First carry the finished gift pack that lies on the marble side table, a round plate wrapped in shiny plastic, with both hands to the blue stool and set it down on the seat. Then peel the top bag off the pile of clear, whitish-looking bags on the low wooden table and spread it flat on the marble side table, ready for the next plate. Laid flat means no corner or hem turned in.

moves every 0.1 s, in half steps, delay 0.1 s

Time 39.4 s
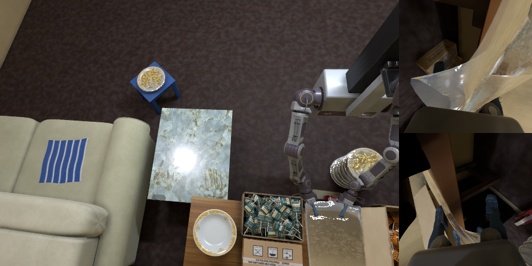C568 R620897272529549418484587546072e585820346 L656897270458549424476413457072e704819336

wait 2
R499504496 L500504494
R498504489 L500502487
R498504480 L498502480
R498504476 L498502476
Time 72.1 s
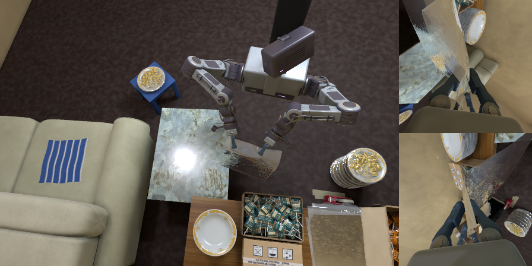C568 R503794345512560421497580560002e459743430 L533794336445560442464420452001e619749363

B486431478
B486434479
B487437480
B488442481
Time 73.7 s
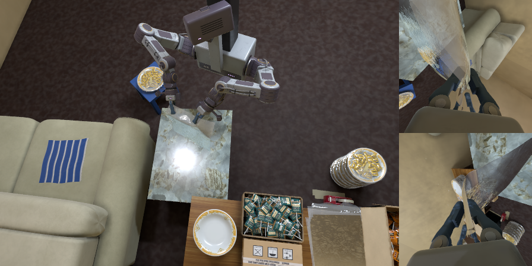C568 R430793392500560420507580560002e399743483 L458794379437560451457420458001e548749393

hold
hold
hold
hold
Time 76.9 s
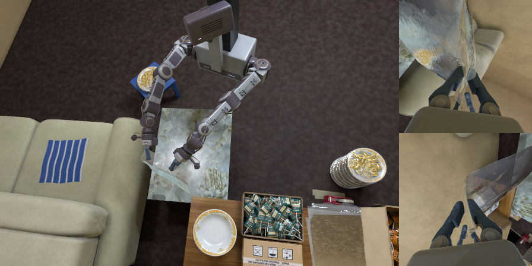C568 R401793331496546411500589546002e419769439 L430794317433546442464411471001e504778398

R507524517 L508526513e551452471
R511534523 L510534525
R513540530 L510534538
R519548543 L517542548501502498500
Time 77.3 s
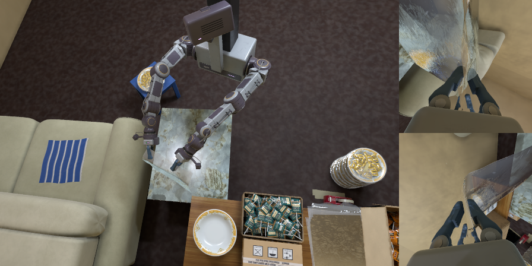C568 R402797333496546411500589546002e416767442 L431798319433546442464411471001e510772395

R526554558503500499500 L525552560
R533556573 L533554573503502499500
R540556584 L540556584
R543558589503500497500 L542558591504502499500
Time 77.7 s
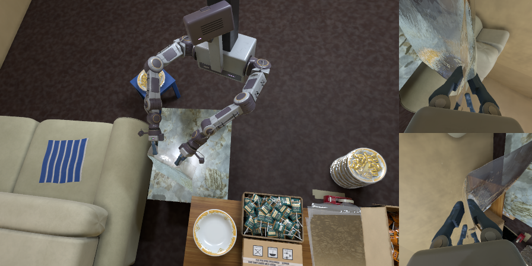C568 R406805342496546412500589546002e408764448 L435806328433546442464411471001e522767389

R542562591 L541562593
R542568591505500498500e459504545 L541570593505500498500
R542576591 L542576591
R542580591 L542584591
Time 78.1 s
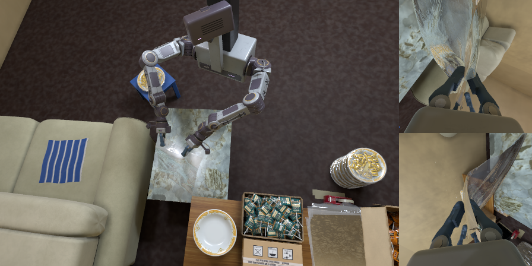C568 R413815356496548412501588548002e401762457 L442815343433548443463412470001e532764387

R543586589503500499500 L543588589503500497500
R543590589503500499500 L543592589
R543592589 L543594589504500499500
R541594589503500499500 L543596589504500499500
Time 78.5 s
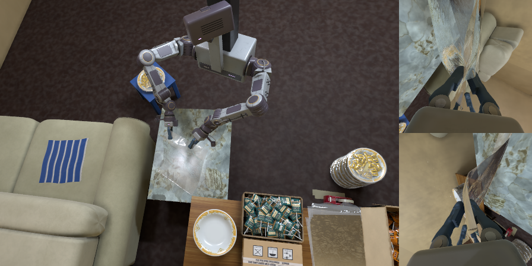C568 R420828370497549413501587549002e396765461 L448829357434549443462413469001e536766385

R541594589503500499500 L541596589
R541596589 L541596587503500499500
R540596586503500499500 L541598587
R538596585503500497500 L540598584503500499500
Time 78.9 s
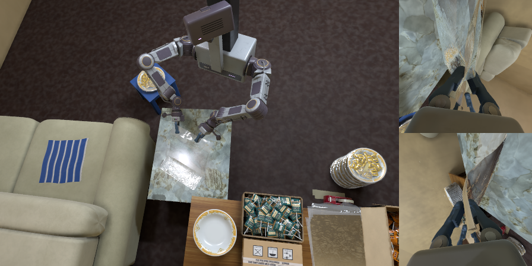C568 R427843384497550413502587550002e393772462 L455844371434550444462413468001e535773384

R538596584 L539598582503500497500
R535598580503500497500 L538598579
R534598578503500499500 L538598579505500498500
R533596575503500499500 L537596577
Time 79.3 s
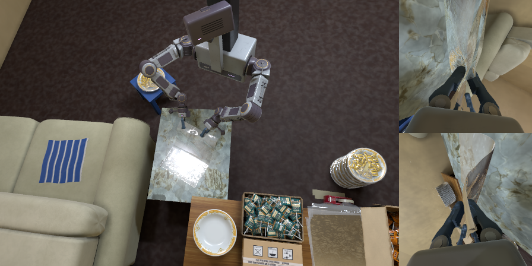C568 R433859398498552414503586552002e392784460 L461859384434551445461414466001e529781384

R533592575503500499500 L536592572505500498500
R530586570503502499500 L534586567
R528578565503502499500 L531580562
R526570558e527596520 L529570557503500499500
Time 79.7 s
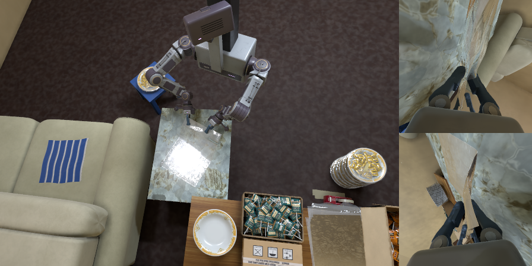C568 R438873409498553415503585553002e397801457 L467874395435553446460415464001e516789389

R526564554e518592540 L526564554
R522560550503500499500e509586558 L524560551503500499500
R521556548e506576561 L524556547
R513538534e505552546 L518540534
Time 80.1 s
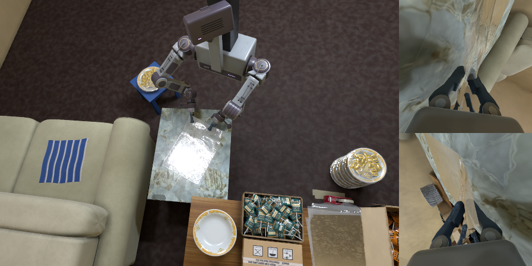C568 R442883418498554416504584554002e400816462 L471884404435554447460416463001e507798396

Re503526527 L509522518501500498500
R502506505
L501500498
hold
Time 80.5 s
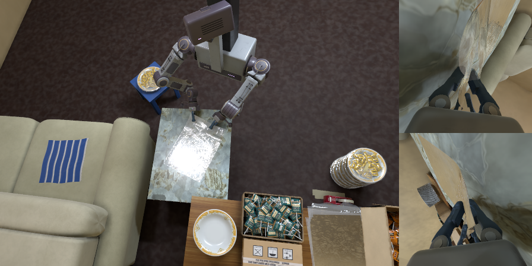C568 R444887421499555416504584555002e401822467 L472888407435555447460416463001e506803399

hold
hold
L500500500
hold
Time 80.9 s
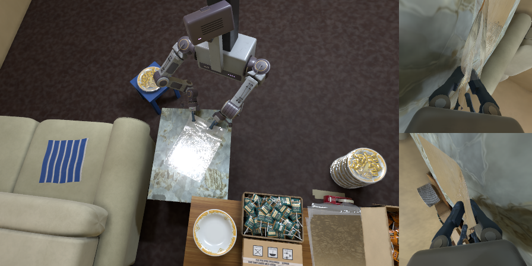C568 R444887421499555416504584555002e401822467 L472888407435555447459416463001e506803399

hold
hold
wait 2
R500500500500500500522 L500500500500500500522
hold
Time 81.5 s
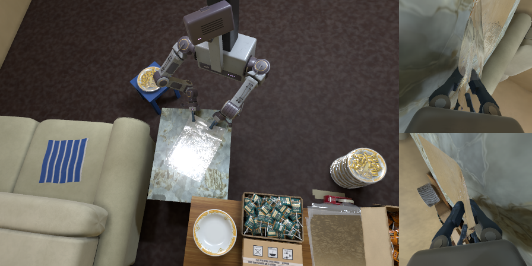C568 R444887421499555416504584555002e401822467 L472888407435555447459416463001e506803399

hold
hold
hold
hold
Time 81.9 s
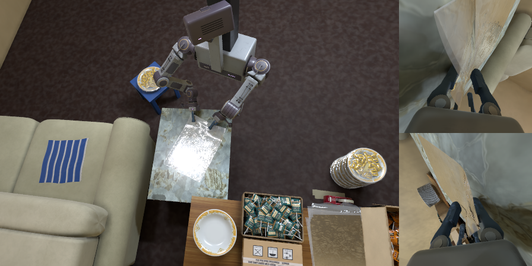C568 R444887421499555416504584555022e401822467 L472888407435555447459416463023e506803399

R502500507 L504500506
R511498523503500499500e500516523 L511498523503500499500
R518492540504500499516e497524539 L518490538504500499516
R521480548506502496500e493524550 L522480550507500498500
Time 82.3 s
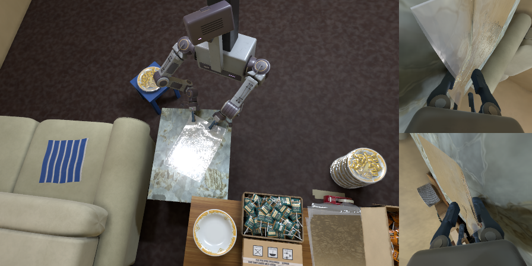C568 R444887422499555416504584555024e401823468 L473888408435555447459416463023e505803399

R521462548508500494500e485512554 L521462548510500495500
R516438538513500494500e474496556 L518440538513500494500
R512416526517500493500e465484562 L514418526516500491500
R510400519520500490500e463478568 L510402519520500490500
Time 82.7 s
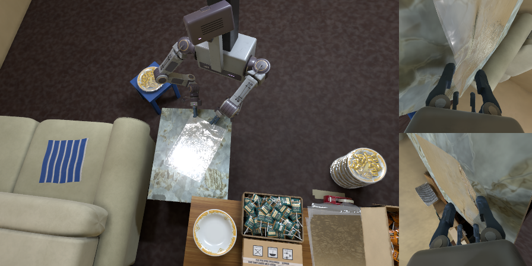C568 R447884429499558419506581558040e399825476 L476884415436558450458419460038e504800399

R507402515519500490500e472482562 L505404515520500492500
R507430511e482490545 L503430510e587482446
Re492496523 L499460504e547492474
R500486500 L496484501502502501500e513494494
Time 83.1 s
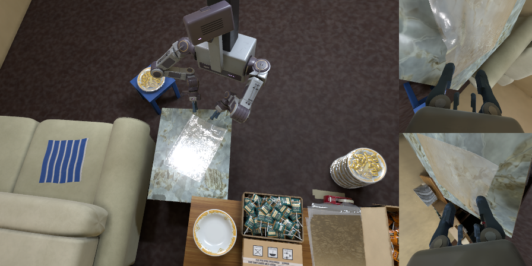C568 R449869432502567425510574566040e394822486 L478870418440567456454426451039e518794389

R498496499500500500500
hold
hold
hold
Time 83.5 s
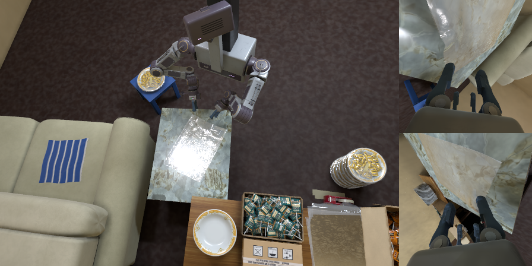C568 R449866432503567426510573567040e394822487 L478867418439567458453427450039e520794388

hold
hold
hold
hold
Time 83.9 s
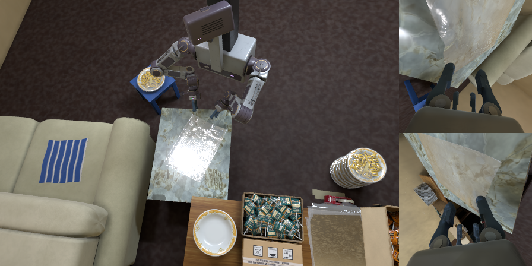C568 R449866432503567426510573567040e394822487 L478867418439567457453427451039e520793388

hold
hold
hold
hold
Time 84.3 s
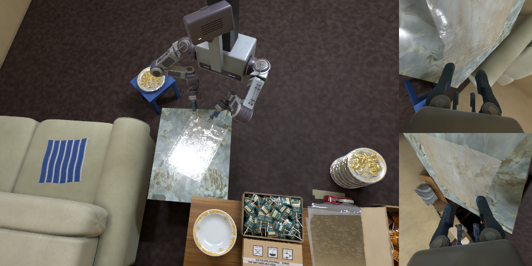C568 R449866432503567426510573567040e394822487 L478867418439567457453427451039e520793388

done
